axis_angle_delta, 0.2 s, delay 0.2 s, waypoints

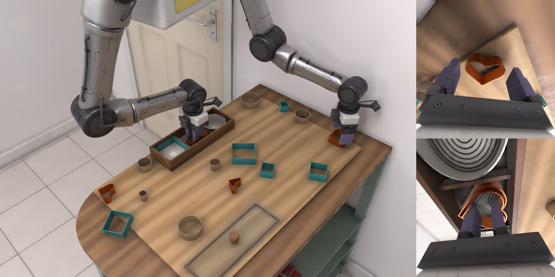R 57 -30 55, 0 -1 -100, 99 -15 0, 21. L 475 265 55, 0 0 -100, 59 -81 0, 82. Base. Camera 720 -802 928, -46 59 -66, 81 59 -3

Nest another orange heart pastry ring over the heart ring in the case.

right position: 0.0 0.0 -0.7; rotation: 0.92 0.07 -0.39 0.1; gripper: 1.1
left position: 0.0 0.0 -0.6; gripper: 6.7
base: 0.0 0.0 0.0
